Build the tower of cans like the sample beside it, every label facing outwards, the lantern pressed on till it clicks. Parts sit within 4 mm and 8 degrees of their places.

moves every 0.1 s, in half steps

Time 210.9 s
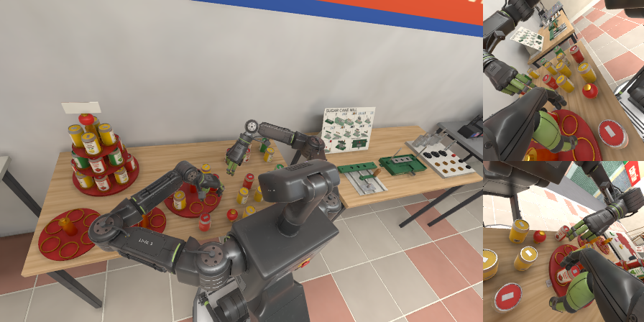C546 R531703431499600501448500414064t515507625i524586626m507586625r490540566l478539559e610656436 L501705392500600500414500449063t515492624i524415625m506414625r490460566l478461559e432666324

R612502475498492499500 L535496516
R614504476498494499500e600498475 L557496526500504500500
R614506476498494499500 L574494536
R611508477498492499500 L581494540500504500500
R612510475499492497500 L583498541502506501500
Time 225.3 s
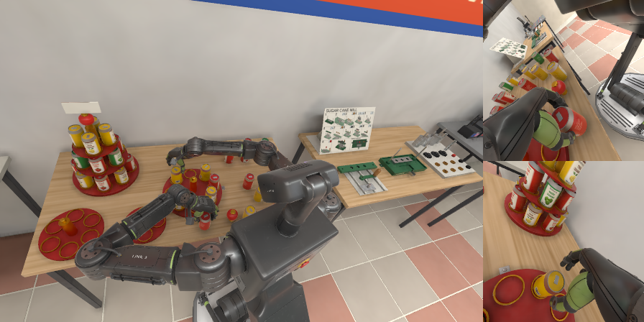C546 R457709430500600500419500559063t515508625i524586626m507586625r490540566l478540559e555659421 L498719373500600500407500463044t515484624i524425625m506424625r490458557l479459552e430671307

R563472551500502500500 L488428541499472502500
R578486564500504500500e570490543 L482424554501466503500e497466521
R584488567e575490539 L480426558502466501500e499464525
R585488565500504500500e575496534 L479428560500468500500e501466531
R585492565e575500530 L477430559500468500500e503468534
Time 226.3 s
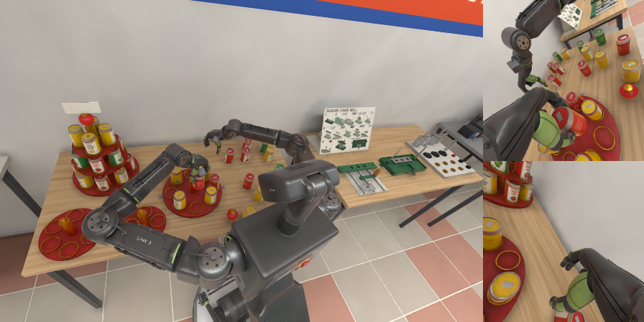C546 R498704465500600500423500564063t515508625i523586626m507586625r490540566l479539560e593656436 L486688406500600500445500417044t515484624i524425625m506424625r490458557l479459552e432656324

R585500565 L470492584500468500500
R585502565500504500500 L469496586502468501500
R584504567500504500500e548502500 L469502581501466503500
R584504567500504500500 L472520572501466503500t499493499
R583504564 L477540559502468501500e518506533
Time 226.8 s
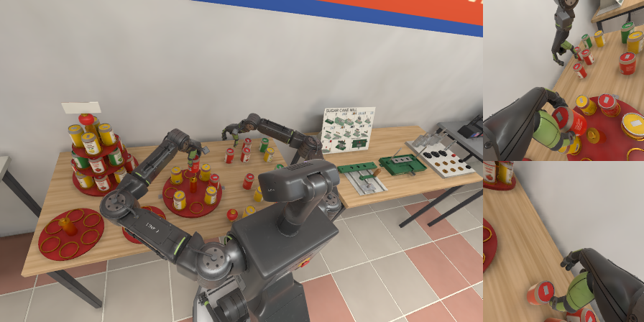C546 R520705484500600500426500567063t515508625i523586626m507586625r490540566l479539560e609658436 L477689428500600499473499404044t515484624i524425625m506424625r490458557l479459552e438655338

R581506563500504500500 L481558549502468501500
R581506563 L481570545502468501500
R581508563502504501500 L483576541502470501500
R578510561503504499500 L486572536502470501500
R561514547501504498500 L490556524502478501500
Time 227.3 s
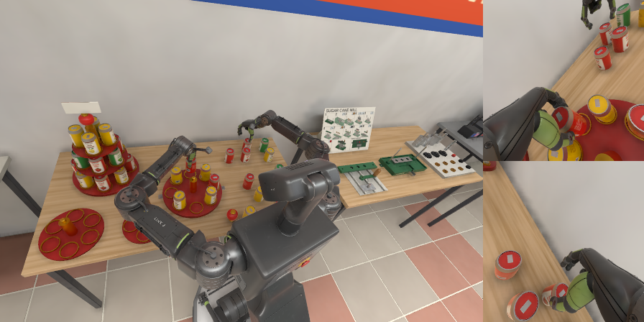C546 R542708502500600500428500569063t515508625i523586626m507586625r490540566l479539560e617661435 L472707441501600499502499400044t514484624i524425625m506424625r490458557l479459552e443661346

R539518528 L494540510502486501500
R521516515 L496524502
R509510505 L498512499
L499504497
hold
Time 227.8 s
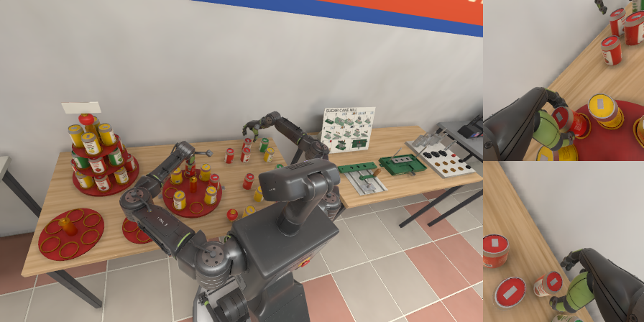C546 R548712506500600500428500570063t515508625i523586626m507586625r490540566l479539560e618663435 L471714443500600500508500400044t514484624i524425625m506424625r490458557l479459552e444665348

Lt501493500
hold
hold
hold
hold
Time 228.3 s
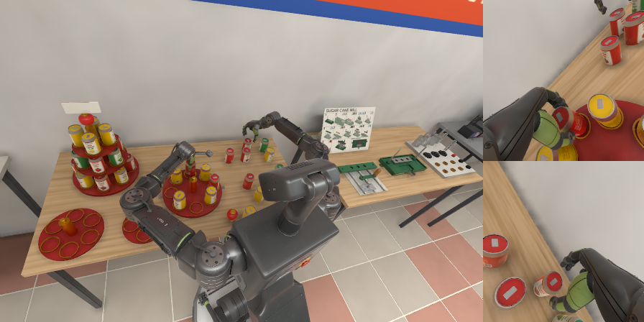C546 R548712506500600500428500570063t515508625i523586626m507586625r490540566l479539560e618663435 L471714443500600500508500400044t514484625i524425625m506424625r490458557l479459552e444665348

R496496495 L496496495
hold
hold
hold
R498516496t500504500i500496500m500495500 L501500498
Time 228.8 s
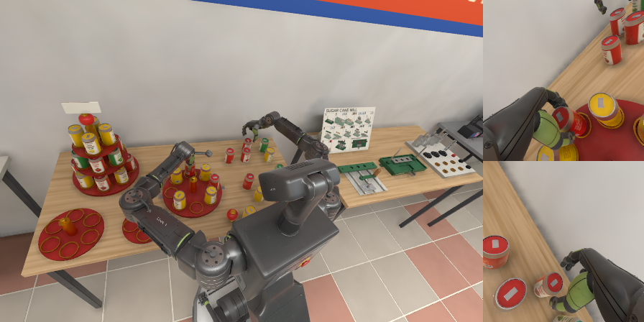C546 R547712506500600500428500570063t515508625i523585626m507586625r490540566l479539560e618663435 L471714443500600500508500400044t514484625i524425625m506424625r490458557l479459552e444665347

R495536497e491510499 L502506501500498500500
R497548498t500504500i500496500m500495500 L502510501
R498546499t500504500i500496500m500495500 L501510498
R499536497t500504500i500495500m500495500 L499508497e503498506
R499518497t500504500i500495500m500495500 L499508497
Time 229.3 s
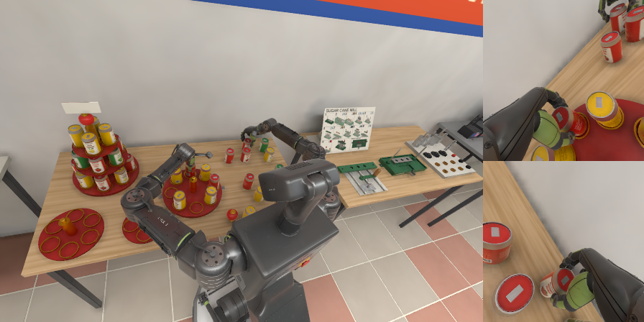C546 R546723506500600500428500570049t515513625i523578626m507577625r490540566l479539560e616667435 L471718444500600500509500400044t514484625i524425625m506424625r490458557l479459552e444666348

R499506497t500499500i500495500m500495500 L499504497
Ri500495500m499500500 L500504496
Rt500503500i500499500m500499500
Rt500510499i500499499m500498499r500500497l500500498
Rt501510499
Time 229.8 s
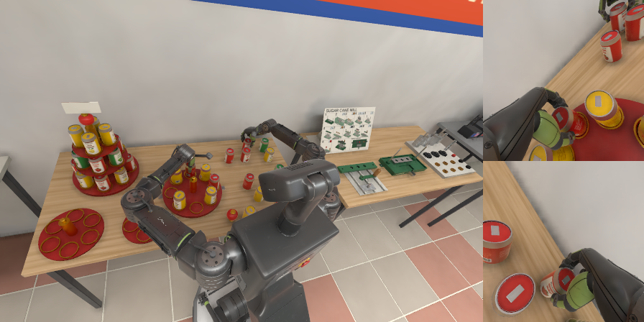C546 R546724506500600500428500570047t515513625i523576626m506576625r490540565l479539559e616667435 L471718444500600500509500400044t514484625i524425625m506424625r490458557l479459552e444666348

Rt501509499i500497499m500496499r500500497l501500497
Ri500496500r500500497l501501497 Lt501495499m500503499
Rr500500497 Lt500498500i500501500m500501500
Rl500500498 Lt500501500i500499500m500499500
Rr500500497l500500498 Lt500503500i500496500m500496500
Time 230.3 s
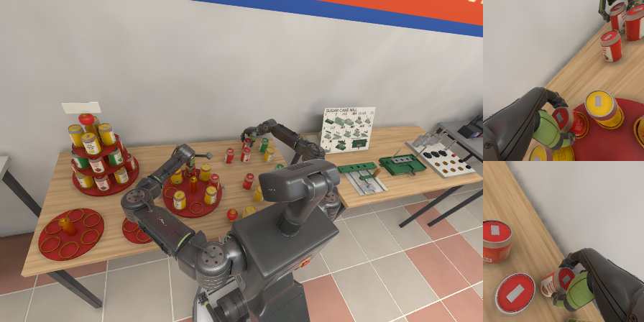C546 R546724506500600500428500570045t515515624i524575625m506575625r490540561l479540555e616667435 L471718444500600500509500400047t514486625i524424625m506424625r490458557l479459552e444666348

Lt500505500i500494500m500494500
Lt500509500i500490500m500490500r500501504l500501502
Rr500501499l500501499 Lt501506500m500493500l501502503
Lt501503500i500495500l500501505
Lr500500502
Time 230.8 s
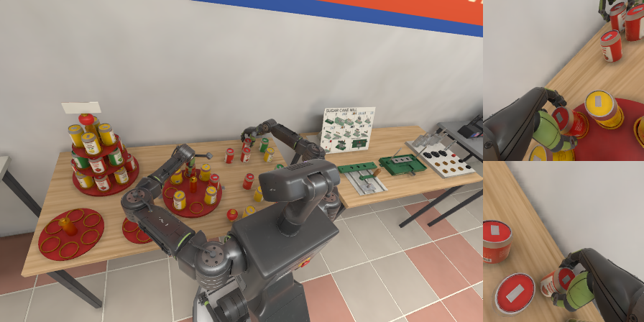C546 R546724506500600500428500570045t515515624i524575625m506575625r490541558l478541553e616667435 L471719444500600500509500400064t515493625i524414626m507414625r490459561l479461556e444666348

Rr500501499l500501499 Lr500500502l500500503
L499496497r500500502
L499480497r500500502l500500502
R500492496 L499458497r500500502
R499470495 L494442494r500500502
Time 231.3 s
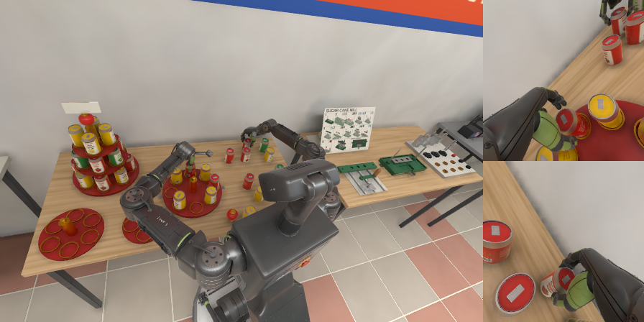C546 R546724506500600500428500570045t515516624i524575625m506575625r490541557l478541552e616667435 L471713444500600500509500400064t515493625i524414626m507414625r490459564l478461559e444664348

R498444492 L486438487
R491412483 L469450470500498500500r500501501l501500500
R485396470 L451468453
R478396462e509454501 L435480441500498500500e465490440
R476412454e507460500 L429486435e465490433
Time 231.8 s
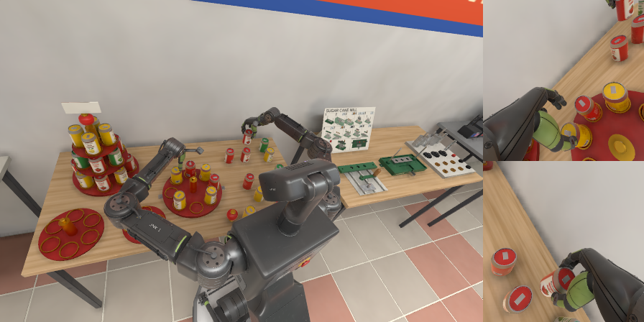C546 R543701500500600500428500570045t515516624i524575625m506575625r490541557l478541552e619658435 L459703433500600500510500401064t515493625i524414626m507414625r490460566l479461559e438660338

R466444436e508474498 L427490434500498500500
R456472417e508486498 L427492434
R450484404e503488499 L427488434500498500500
R447488400 L429490435
R445492399 L429490435498498499500
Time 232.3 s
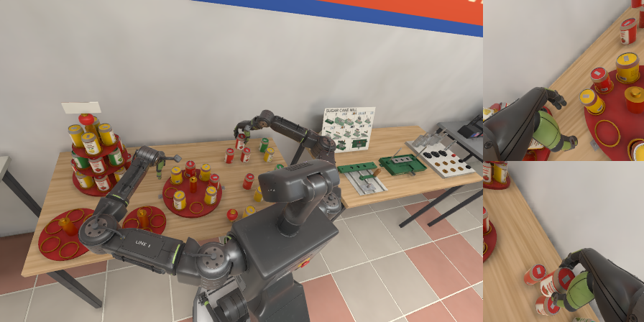C546 R531695477500600501428500570045t515516624i524575625m506575625r490541557l478541552e621653434 L440701416500600500512500401064t515493625i524414626m507414625r490460566l479461559e430659318

R445490399 L429492435
R447490400 L429494435500498500500
R447490400 L429492435
R447490400e452486507 L429492435500498500500
R446490397e446482506 L429494435
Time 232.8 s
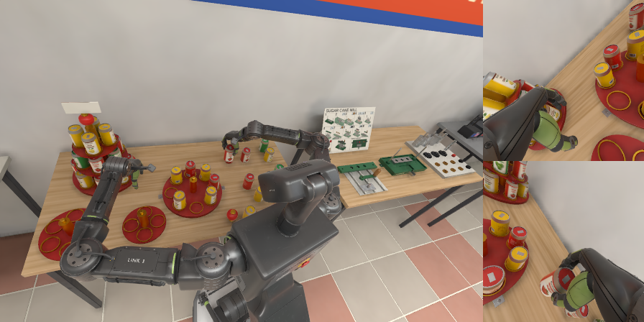C546 R518693453500600501429500570045t515516624i524575625m506575625r490541557l478541552e613651436 L422700401500600500513500401064t515493625i524414626m507414625r490460566l479461559e428659301

R448492398e440484504 L429496435500498500500
R449494401 L431498436
R449494401497500501500 L431496436500498500500
R449496401 L431496436e503492467
R450498399 L431498436499496502500
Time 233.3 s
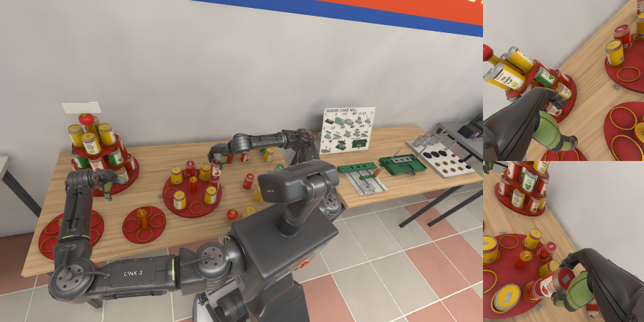C546 R502692423500600500429500570045t515516624i524575625m506575625r490541557l478541552e595648436 L400700382500600500515500401064t515493625i524414626m507414625r490460566l479461559e429658289

R448496398 L429498435
R450496399 L432500435
R452498403e407486469 L431498436500498500500
R457512415 L432500437
R466528432 L432500437500498500500
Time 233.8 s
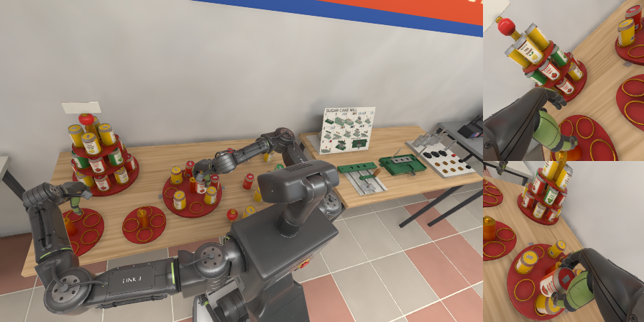C546 R489694398500600500429500570045t516516624i524575625m506575625r490541557l478541552e571646429 L380701365500600500517500401064t515493625i524414626m507414625r490460566l479461559e430658284

R478560450 L436502439
R485584466500498500500 L440504444499498502500
R491584479e471542486 L455508458
R497564489500500500500 L472512472
R502538497 L487512486
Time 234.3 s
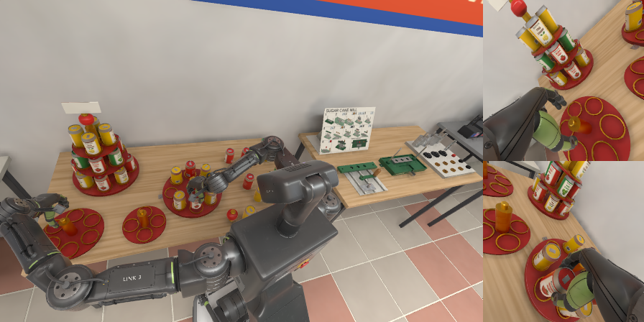C546 R485713391500600500428500570045t516516624i524575625m506575625r490541557l478541552e562656426 L367704353500600500518500402064t515493625i524414626m507414625r490460566l479461559e430660286

R504520498 L497508494
hold
L503500499
hold
hold
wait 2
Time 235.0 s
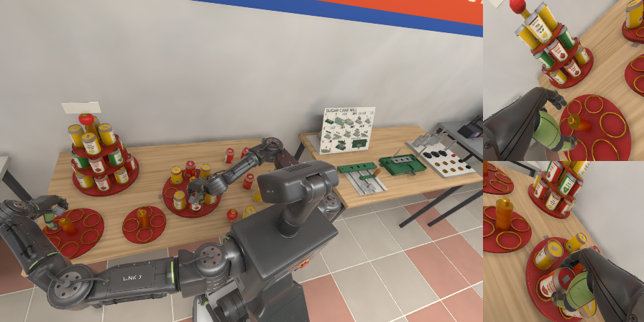C546 R485715391500600500428500570045t516516624i524575625m506575625r490541557l478541552e562658425 L367705353500600500518500402064t515493625i524414626m507414625r490460566l479461559e430660286

R504498500 L506496501
R505498503 L508494502
hold
R504496500
hold
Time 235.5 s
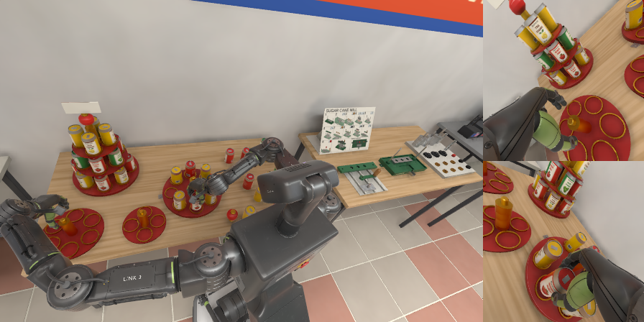C546 R486715391500600500428500570045t516516624i524575625m506575625r490541557l478541552e562658426 L367705353500600500518500402064t515493625i524414626m507414625r490460566l479461559e430660286

hold
R503502499
R501506498
R502510497
R502510497500498500500
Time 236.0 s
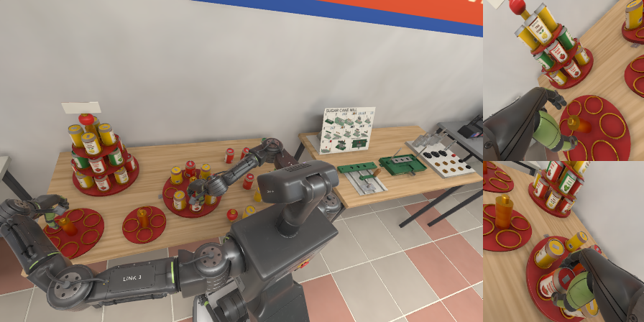C546 R486717391500600500428500570045t516516624i524575625m506575625r490541557l478541552e562659426 L367705353500600500518500402064t515493625i524414626m507414625r490460566l479461559e430660286

R503510499
R503510499
R503506499
R503502499
R503500499502500501500
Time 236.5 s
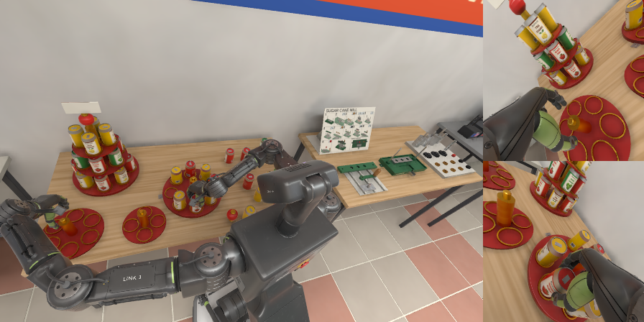C546 R486720391500600500428500569045t515516624i524575625m506575625r490541557l478541552e562661425 L367705353500600500518500402064t515493625i524414626m507414625r490460566l479461559e430660286

hold
hold
L503498499
Rt500505500m500498500r500501500
Rt500502500i500499500m500499500
Rt500499500i500501500m500501500r500499500
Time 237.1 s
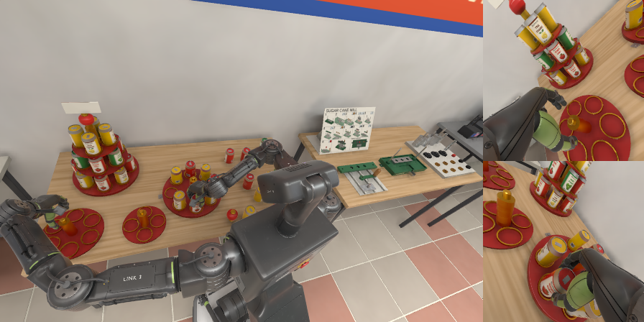C546 R486720391500600500428500569045t515515624i524575625m506575625r490542557l478541552e562661425 L367705353500600500518500402064t515493625i524414626m507414625r490460566l479461559e430660286

Rt501497500i500504500m500503500r500499500
Rt501495500i500506500m500505500
Rt501491500i500510500m500510500r500500502l500499502
Rt500495500i500507500r499501504l501497503
Rr500499506l500499503
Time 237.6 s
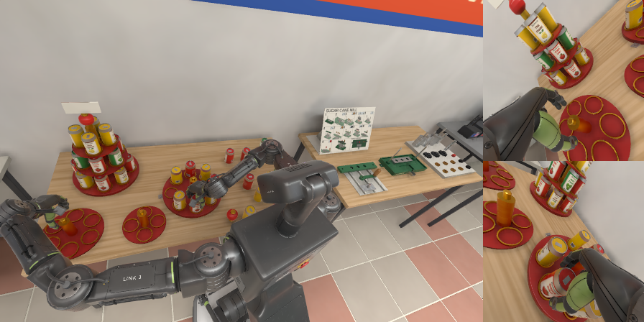C546 R486720391500600500428500569063t516507624i524585626m506585625r490541560l478539554e562661425 L367705353500600500518500402064t515493625i524414626m507414625r490460566l479461559e430660286

Rr500500504
Rr500500503l500500502
Rr500500502
Rr500500502
R503494499l501500502
R503472499r500500501
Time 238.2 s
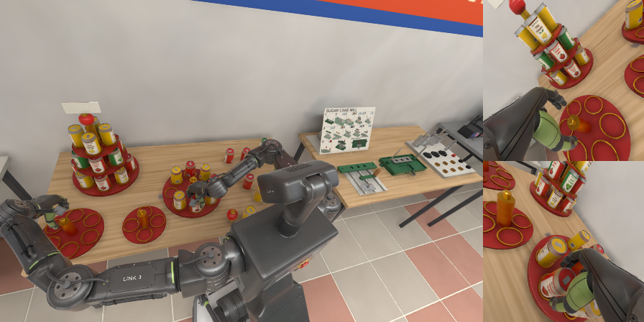C546 R486719391500600500428500569063t515507624i524585626m506586625r490541565l479539558e562661425 L367705353500600500518500402064t515493625i524414626m507414625r490460566l479461559e430660286

R503448502
R508432514500496500500l500500502e514458508 Le501500503
R515428530500492500500e530454515
R526440559500490500500e560466528 Le501496503
R539456585498488499500e582480534
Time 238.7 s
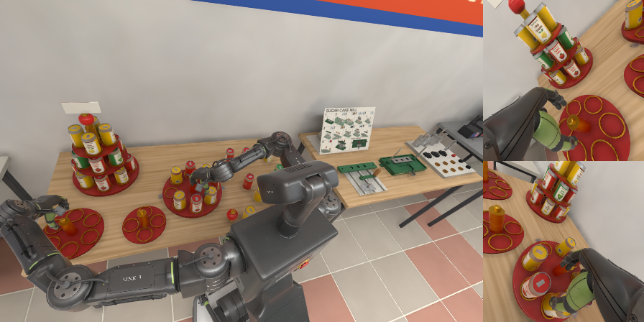C546 R489703400500600500424500565063t515507624i524585626m506586625r490541566l479539560e569652429 L367705353500600500518500402064t515493625i524414626m507414625r490460566l479461559e430660286

R543470601499486502500e592492533 L504494500500498500500
R545484605499486502500e595500528 L504498500
R545490605500486500500 L501496498500500500500
R546500603500486500500
R545502602502486501500
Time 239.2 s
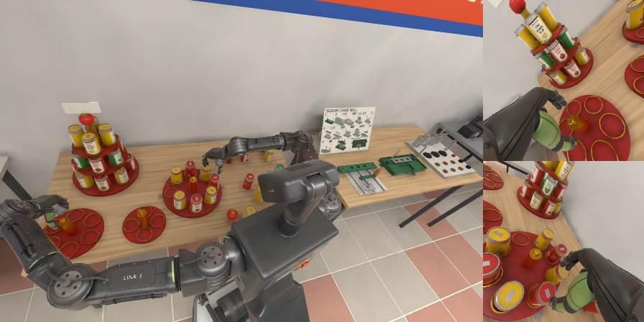C546 R501701429500600500416500554063t515507624i524585626m506586625r490541566l479539560e595651436 L367705353500600500519500402064t515493625i524414626m507414625r490460566l479461559e430659286

R546506603502486501500
R545508605500486500500
R545512605500488500500e545510498
R545514602502486501500e539510497
R545514602502486501500e528514500
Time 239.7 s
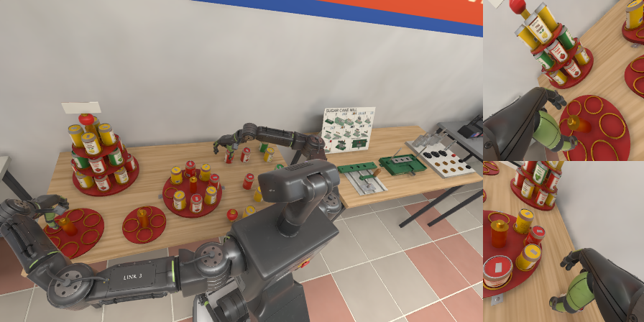C546 R512704457500600500410500543063t515507624i524585626m506586625r490541566l479539560e610655436 L367705353500600500519500402064t515493625i524414626m507414625r490460566l479461559e430659286

R546516603502486501500e517518498
R545518598500486500500e505522499
R535520578502488501500e498518499
R526526555502492501500
R515522530
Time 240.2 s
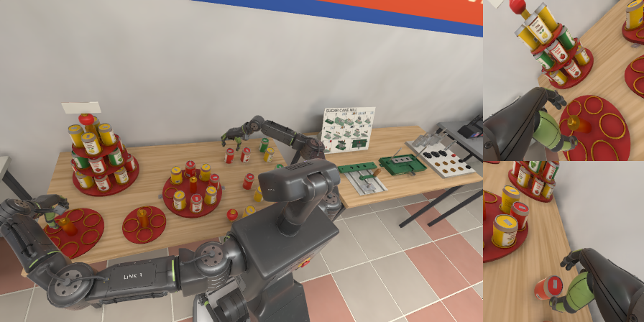C546 R521710478500600500406500534063t515507624i524585626m506586625r490541566l479539560e611660436 L367705353500600500519500402064t515493625i524414626m507414625r490460566l479461559e430659286

R507516511501498498500
R503504502
R503500499
L504496500
hold
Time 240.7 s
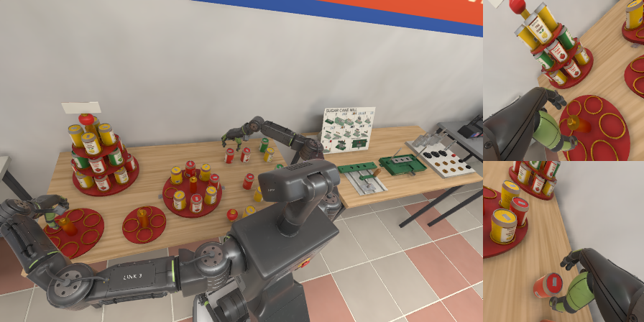C546 R521712479500600500406501533063t515507624i524585626m506586625r490541566l479539560e611661436 L367705353500600500519500402064t515493625i524414626m507414625r490460566l479461559e430659286

R503502499t500505500i500495500m500495500
R503516499
R503534499m500495500
R503546499t500504500i500495500m500495500
R503548499t500504500i500495500m500495500
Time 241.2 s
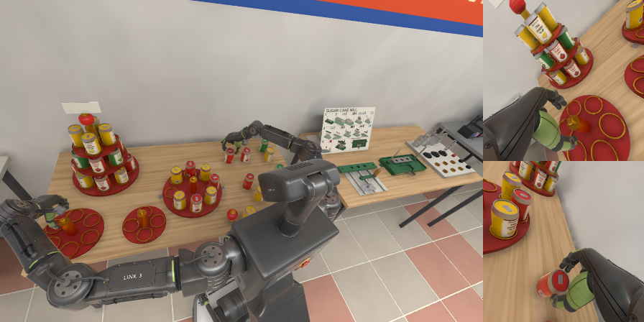C546 R521720479500600500406501533051t516513624i524579626m506579625r490541566l479539560e610664436 L367705353500600500519500402064t515493625i524414626m507414625r490460566l479461559e430659286

R503536499t499504500i500495500m500495500
R503520499t499504500i500498500m500495500
R503508499t500501500m500499500
Rt501506499i500497499m500499499r500500499l500500498
Rt501507499m500499499r500500497
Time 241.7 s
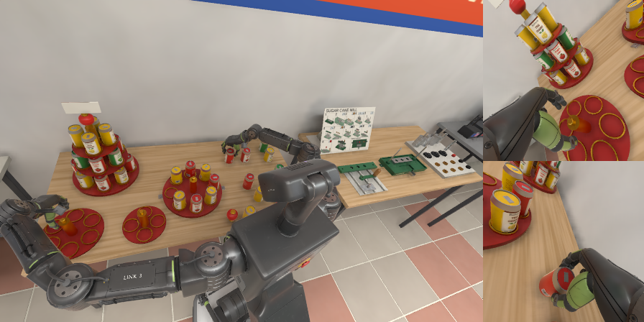C546 R521724479500600500406500533046t515515624i524577625m506576625r490541565l478539559e610667435 L368705353500600500519500402064t515493625i524414626m507414625r490460566l479461559e430659286

Rt501508499i499496499m500497499l501500497
Rr500500497
Ri499495500r500500497l501501497
Rm500497500
Rr500500497l500500498
Rr500500497l500500498
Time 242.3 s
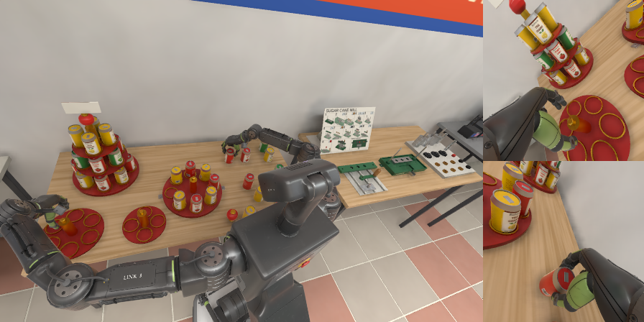C546 R521724479500600500406500533045t515516624i523576625m506575625r490541560l479540555e610667435 L368705353500600500519500402064t515493625i524414626m507414625r490460566l479461559e430659286

hold
hold
Ri500497500r499501499l500501499
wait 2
R499486497
R497466494
R483442481502498501500t501508499i500495499m500496499r500501499
